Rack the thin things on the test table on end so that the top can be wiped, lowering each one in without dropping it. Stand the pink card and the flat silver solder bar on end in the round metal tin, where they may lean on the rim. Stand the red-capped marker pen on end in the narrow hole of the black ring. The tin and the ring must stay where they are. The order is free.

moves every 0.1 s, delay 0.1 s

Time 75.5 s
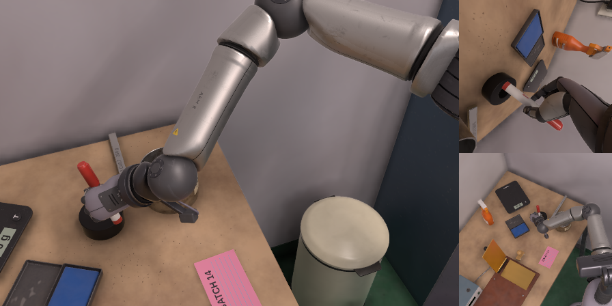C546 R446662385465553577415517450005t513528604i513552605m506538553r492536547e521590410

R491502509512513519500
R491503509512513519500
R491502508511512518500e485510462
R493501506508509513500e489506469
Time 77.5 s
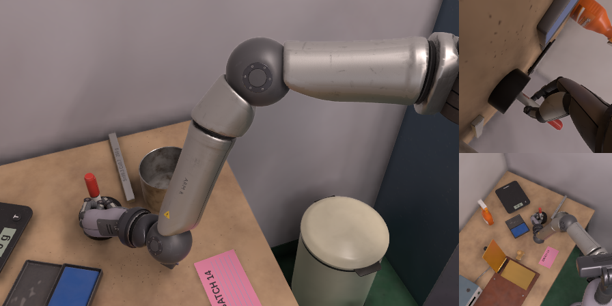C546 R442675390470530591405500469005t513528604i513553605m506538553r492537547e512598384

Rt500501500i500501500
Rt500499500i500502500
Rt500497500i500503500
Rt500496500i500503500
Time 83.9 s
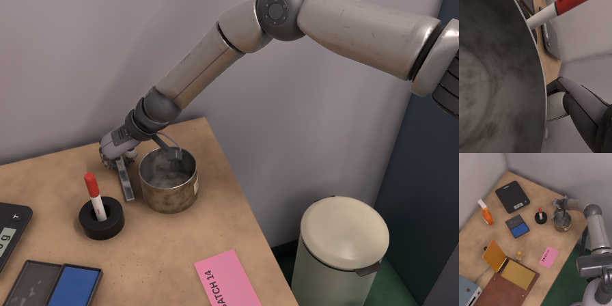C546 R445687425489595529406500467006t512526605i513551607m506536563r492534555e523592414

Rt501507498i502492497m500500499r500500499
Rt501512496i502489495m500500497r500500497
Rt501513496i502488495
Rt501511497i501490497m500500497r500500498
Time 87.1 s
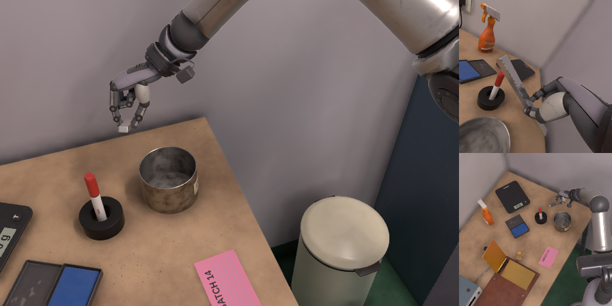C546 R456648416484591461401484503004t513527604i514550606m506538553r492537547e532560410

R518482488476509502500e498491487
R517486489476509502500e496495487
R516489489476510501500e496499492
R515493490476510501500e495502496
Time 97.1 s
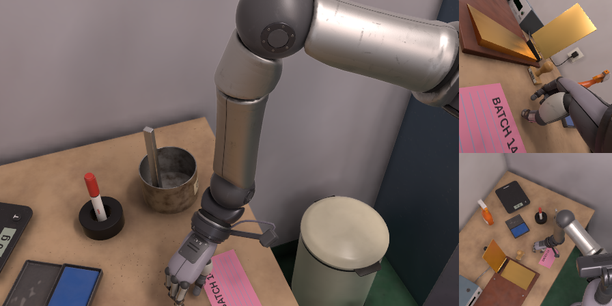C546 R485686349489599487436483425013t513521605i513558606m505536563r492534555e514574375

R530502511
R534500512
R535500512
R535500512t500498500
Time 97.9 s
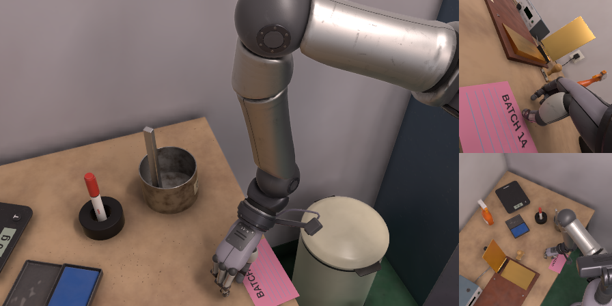C546 R504687356489599487436483425013t513522604i513558606m505536562r492534555e514574378

R511494503
R506489502499500501500t500498501
R511487504494500505500t500500501
R521490508488500510500t500501500
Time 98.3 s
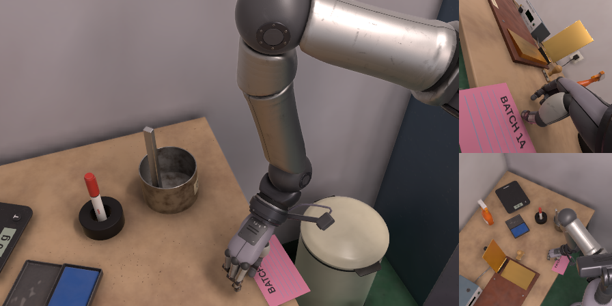C546 R508684357487598486436481425015t512519605i513558606m505536563r492534555e515573379

R530494512484500513500t500502500
R533496514481500515500
R535496514481500516500e503547548
R535496513480500517500
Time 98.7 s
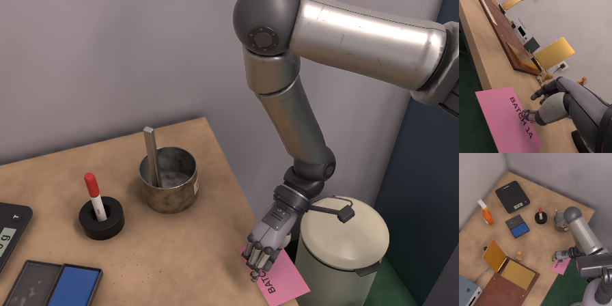C546 R517683361473591468441458431014t512521605i513558606m505536563r492534555e514584392

R535496513480500516500
R535497514480500516500
R535497514480500516500e526548549
R533498514482501516500e531544548
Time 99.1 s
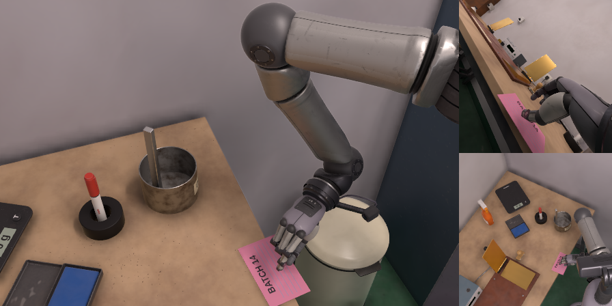C546 R528681364458576450451434442014t512521605i513558606m505536563r492534555e519600406

R523497511487501512500e526529536
R513498507e516515520
hold
hold
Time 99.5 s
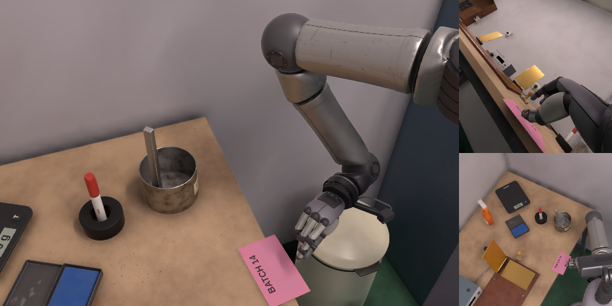C546 R533680367450564442458424451014t512521605i513558606m505536563r492534555e526608415

hold
R501500500
hold
R496503510499498501500e506498509
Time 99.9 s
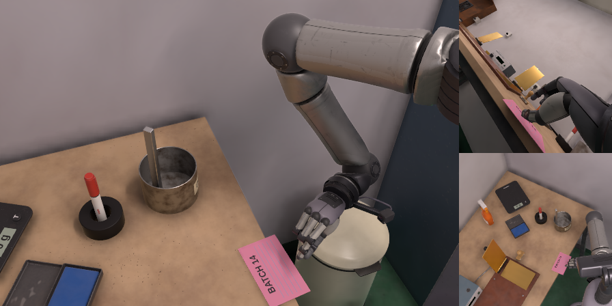C546 R533680367450564442458424451014t512521605i513558606m505536563r492534555e526608416

R488508529496495502500e517497522
R482515542495493504500e518501522
R482521545495493504500e513513511
R485522532496494503500e506518501
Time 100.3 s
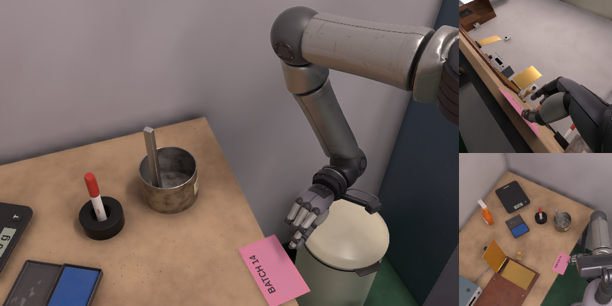C546 R530683375451561437463420452014t512521605i513558606m505536563r492534555e529607420

R486520515e502518496
R485514499498498501500
R484508486
R486503483
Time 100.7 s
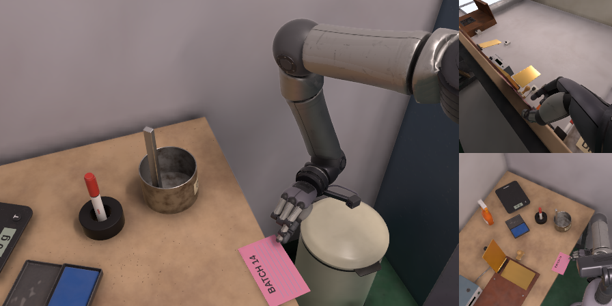C546 R524689380453557433467418453014t512521605i513558606m505536563r492534555e530613419

R490500486
hold
hold
hold
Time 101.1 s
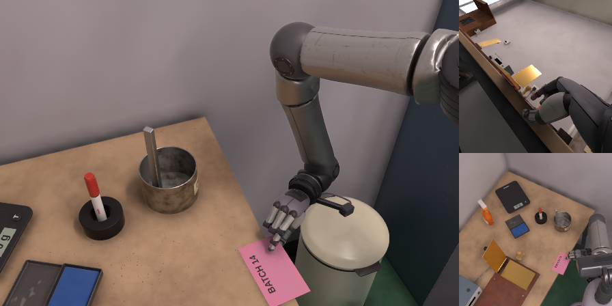C546 R522689377453557433467418454014t512521605i513558606m505536563r492534555e529613418

hold
Rt500506500i500493500
hold
Rt500506500i500492500
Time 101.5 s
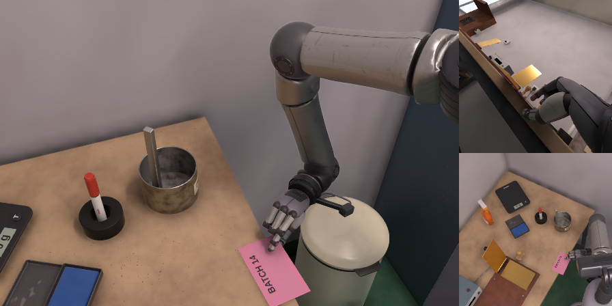C546 R522689376453557433467418453007t512525605i513553606m505536563r492534555e529613418

Rt500506500i501492500
Rt500505500i501492500
Rt500506500i501493499
Rt500503500i501495499
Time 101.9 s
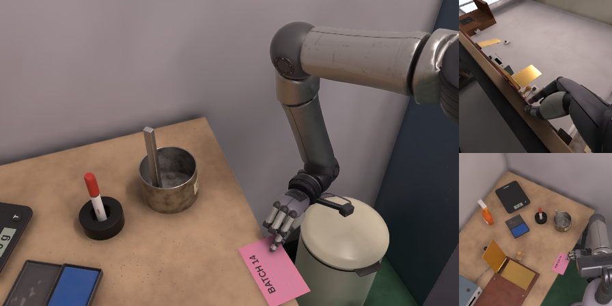C546 R522689377453557433467418454000t513530605i514547606m505536563r492534555e529613418

Rt500506498i501491497m500500499
R500496499t501510496i502486495m500500498r500500498
R499489499t501513495i503482493m500500497
R498482499501500500500t501511496m500500497r500500497
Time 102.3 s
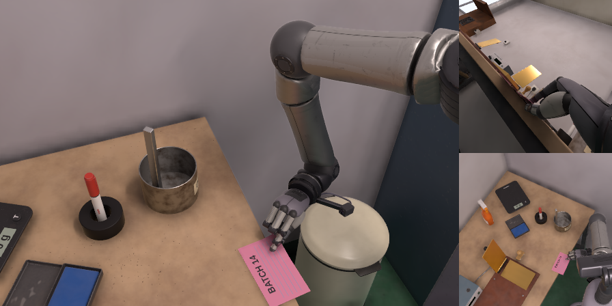C546 R522688376453557433467418454000t513533604i514545606m505536561r492534554e530612419

R497476499m500500497
R497474499t501511496m500500497r500500498e541471544
R497475500503501501500i501486494r500500498e570475557
R497476503504502503500t502511496m500500497r500500498e580480555
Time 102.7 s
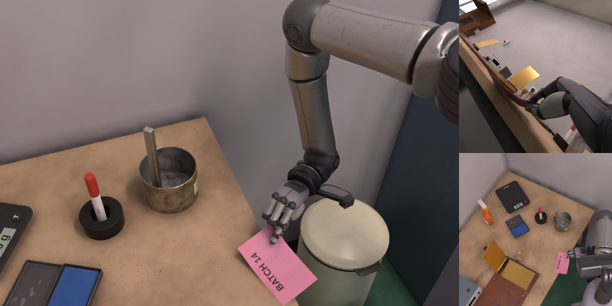C546 R521681376453558434466418453000t512534604i516543606m505536557r492534551e540603431

R496476505506502504500
R495476506507502504500t503511496m500500498r500500498
R494476506507502503500
R491470509509503505500m500501498r500501498
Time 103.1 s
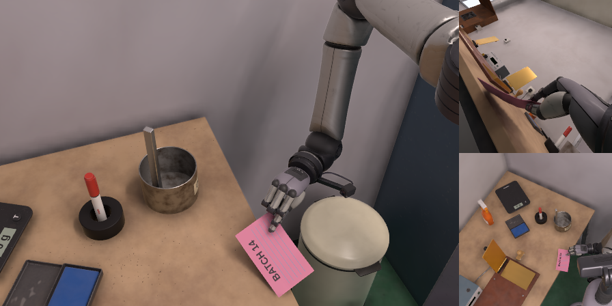C546 R519674378449560439468421448000t512534604i516543606m505536555r492534549e561597442

R488459515513504507500
R484452522517505509500
R481452529520506511500
R479457534521507512500t504510496r499501499
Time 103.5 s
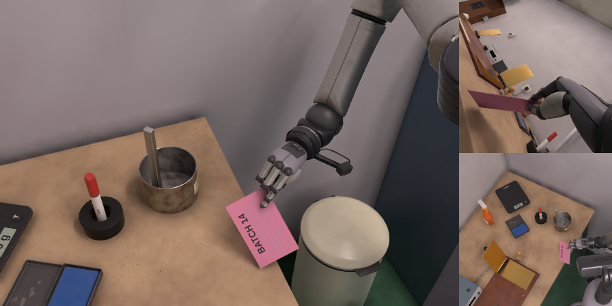C546 R515663384442564449471426439000t512534604i516543606m505537553r492535548e572589444

R477461537522507512500
R476464538522507512500
R475466538523507512500
R473470537523508513500
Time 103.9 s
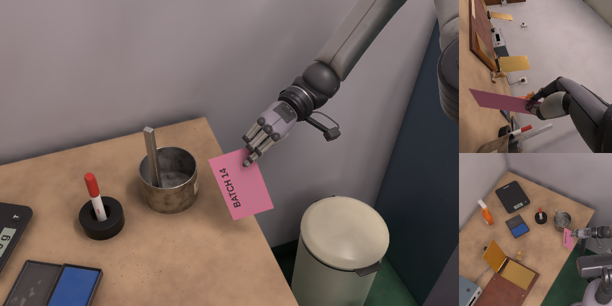C546 R507649398430566473475441423000t513534604i516543606m505537553r491536547e586576442

R470474534523508513500
R466481529523508512500
R460489523523508512500t505511496m500501500r500501500
R455496517522508512500
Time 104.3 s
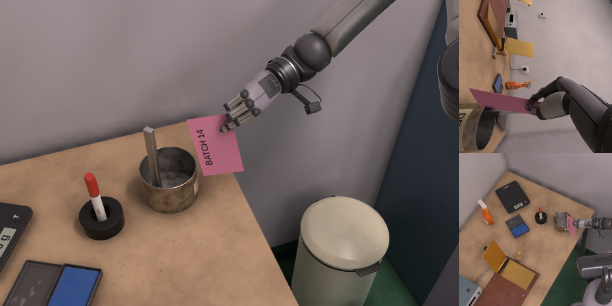C546 R496642409420560495475459412000t513534604i516543606m505537553r491536547e590574441

R452501513522507512500
R458502509519506510500
R473501505
hold
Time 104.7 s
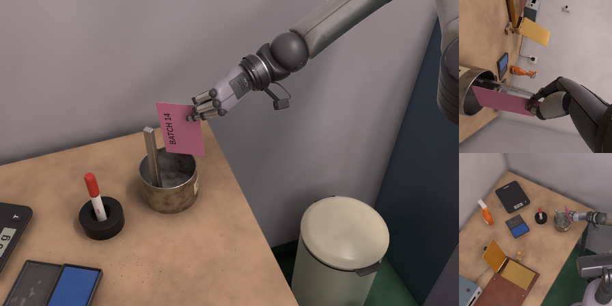C546 R483642414414550512472475407000t514534604i516543606m505538553r491537547e587584444

R496500500503501501500
hold
R500500499
hold
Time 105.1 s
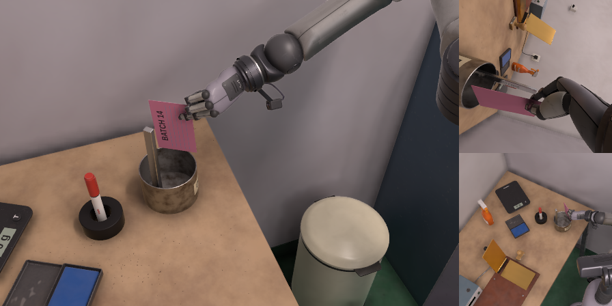C546 R482642414414549514472477407000t514534604i516543606m505538553r491537547e587586444

hold
hold
R498501499493502502500
R497503499485504505500t505511496e503523502
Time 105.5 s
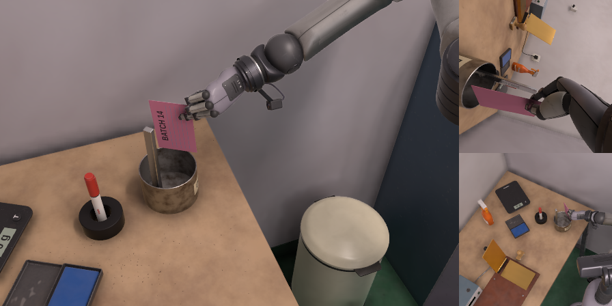C546 R482642414414549514472477407000t514534604i516543606m505538553r491537547e587586444

R495505499479505506500
R496508500478506506500
R497519502484504505500e497530500
R499531504490503503500
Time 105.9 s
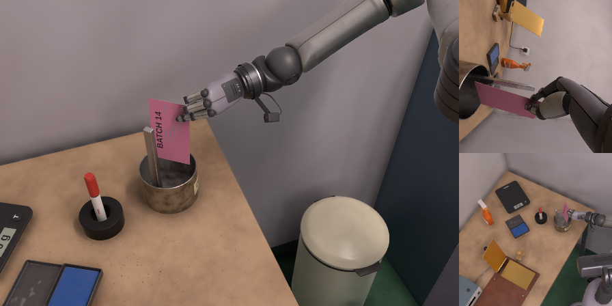C546 R481645414411545509469455417000t514534604i516543606m505538553r491537547e588595444

R501542506
R502547507
R502542505
R502533503
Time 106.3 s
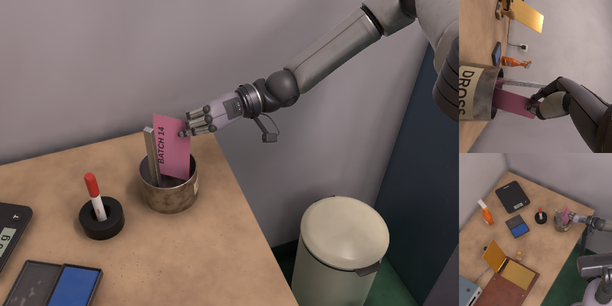C546 R481659417411544508468451419000t514534604i516543606m505538553r491537547e583603444

R501520501
hold
hold
hold
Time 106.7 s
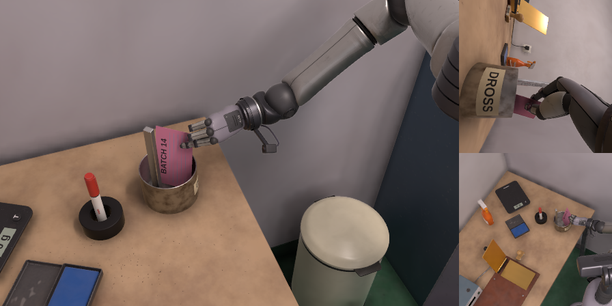C546 R481664417411544508468451419000t514534604i516543606m505538553r491537547e581605444

hold
hold
hold
R500499498
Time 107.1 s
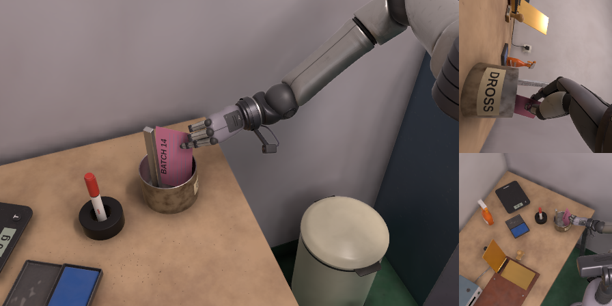C546 R481664417411544508468451419000t514534604i516543606m505538553r491537547e581605444

hold
hold
hold
R499500499t502505498i500492497
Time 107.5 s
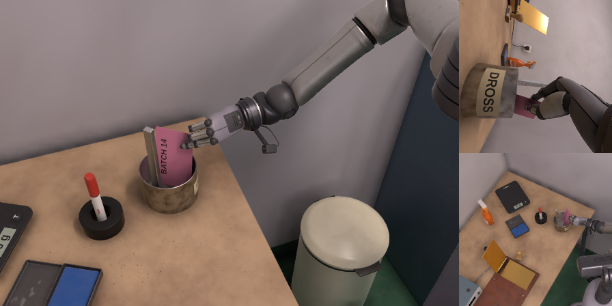C546 R481664417411544508468451419000t514534604i516543606m505538553r491537547e581605444

Rt501500500i500499500
Rt500499500i500501500
Rt500497500i500502500
Rt500496500i500504500
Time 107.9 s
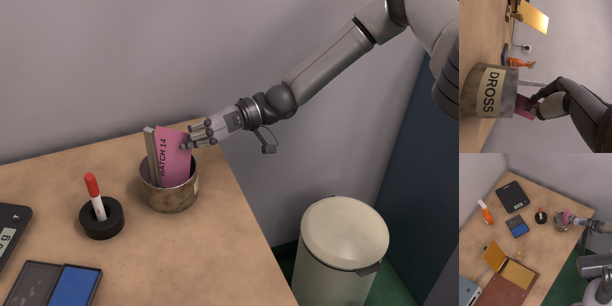C546 R481664417411544508468451419000t514531604i516544606m505538553r491537547e581605444

Rt500492500i499512499m500499502r500499502
Rt499488500i498519499m500499505r500499504
Rt499492500i498512498r500499504
Rt499497500i498505499m500500505r500499505
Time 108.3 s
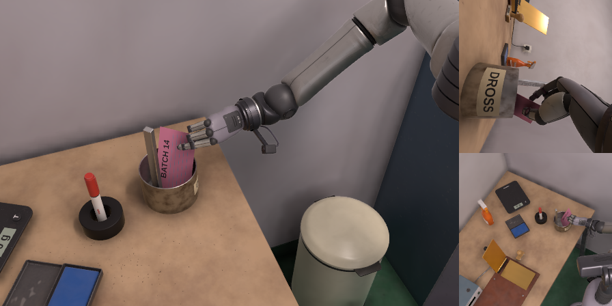C546 R481664417411544508468451419014t513521604i514558605m505537557r491535550e581605444

Ri499499500m500500505
R505491499r501499504
R513478499
R521464499i499500500m500500501e531479501
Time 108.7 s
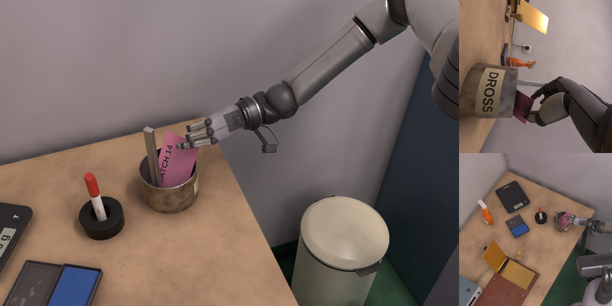C546 R482662417411545508468451419014t513521604i513558605m505537562r492534555e583603444

R525456499i499500500
R527453500
R527452500e532457495
R522460499e522460494
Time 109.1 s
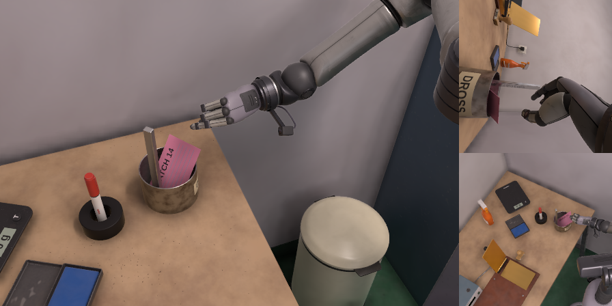C546 R490648417411545508468451419014t513521604i513558605m505537562r492534555e594593443

R514474499e511473495
Re503485498
R501495499
hold
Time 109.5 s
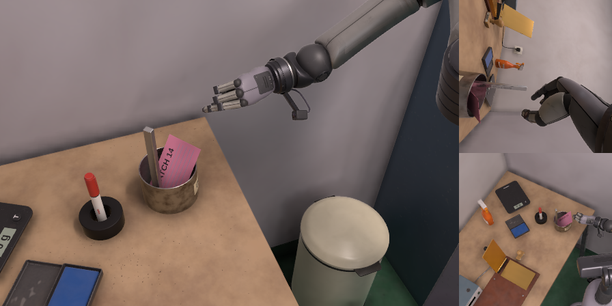C546 R494641417411545508468451419014t513521604i513558605m505537562r492534555e597586442

hold
R496513499496500495500e483498502
R492526499491500490500e470498504
R488537499488500485500
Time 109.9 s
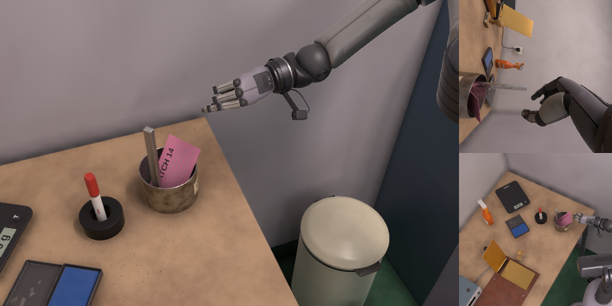C546 R493644417413548506466449421014t513521604i513558605m505537562r492534555e594585443

R487541499486501483500
R487542499486501483500
R487540499487501484500
R484535496491500488500
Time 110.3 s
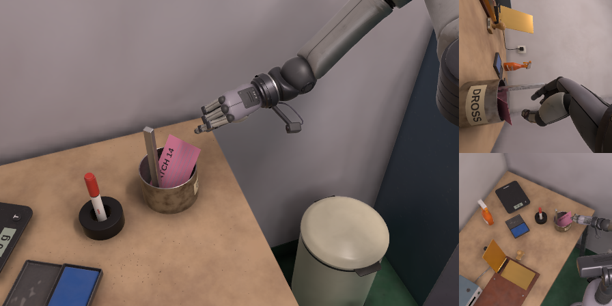C546 R489658417423563498456444429014t513521604i513558605m505537562r492534555e581587444

R481527492495500493500
R482516489
R486507488
R490501489
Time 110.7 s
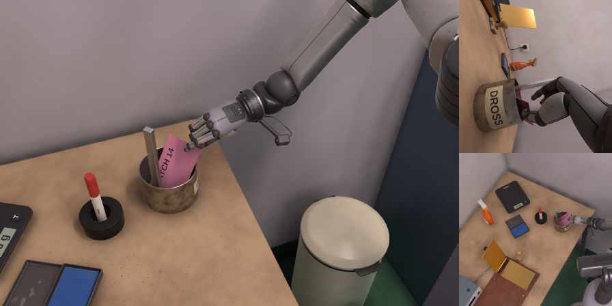C546 R484665415426568495453444432014t513521604i513558605m505537562r492534555e573591444

R493499490
R495498492
hold
hold
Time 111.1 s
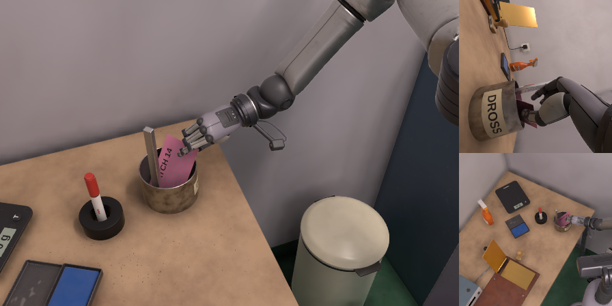C546 R482665413427568495453444432014t513521604i513558605m505537562r492534555e572592444

R500499499
hold
hold
Rt500504500i500496500
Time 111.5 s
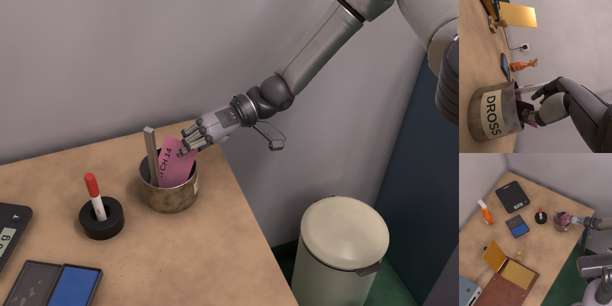C546 R482665412426568495453444432014t513521604i513558605m505537562r492534555e572592444

hold
Rt500504500i500496500
Rt500503500i500496500
Rt500503500i501496500
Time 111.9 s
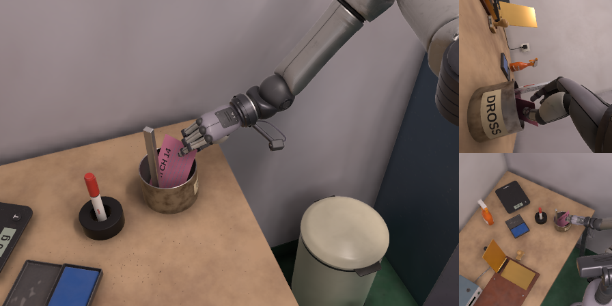C546 R482665413426568495453444432007t513526604i513554605m505537562r492534555e572592444

Rt500503500i501496500
Rt500503500i501496500
Rt500503500i500496500
Rt500503500i500496500
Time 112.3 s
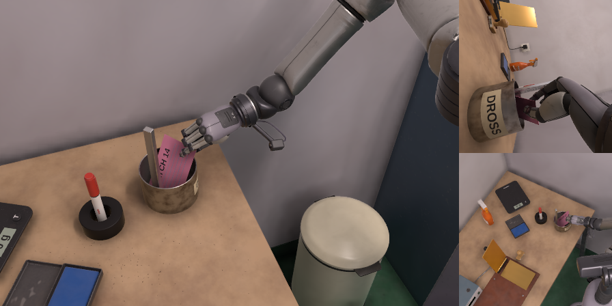C546 R482665413427568495453444432001t513529604i514549605m505537562r492534555e572592444

Rt500503500i500496500
Rt499503500i500495500
Rt499504501
Rt500504500
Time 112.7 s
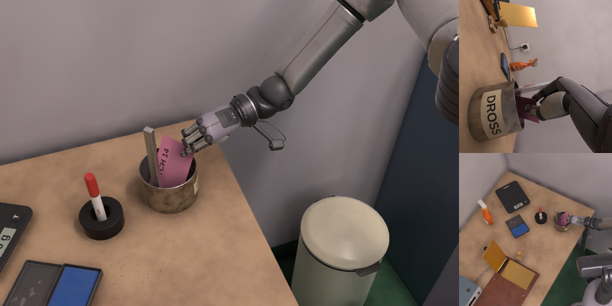C546 R482665413426568495453444432000t512532605i514545606m505537562r492534555e572592444

Rt501503499i501495499
Rt502507496i502490496m500500498r500500498
Rt502511495i503486494m500500497
Rt501512495i502488495r500500497
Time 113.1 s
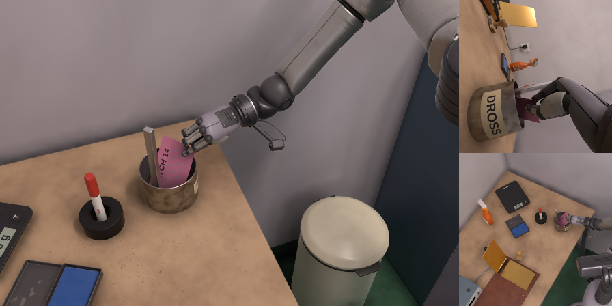C546 R482665413427568495453444432000t513533604i517542605m505537560r492534554e572592444

Rt501513495m500500497
R500498500501500499500i498489495r500500498
R501494501503500498500t503511496m500500497r500500498
R502491502507500495500
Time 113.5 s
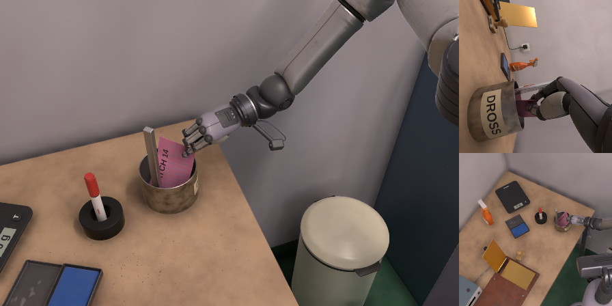C546 R482665413427568496453445431000t512533604i516543605m505537557r492534551e572592444

R501489501511500493500m500500498r500500498
R500488499514500491500m500500498r500500498
R499488497517500489500
R499490497515500490500t503512496m500500498r500501498
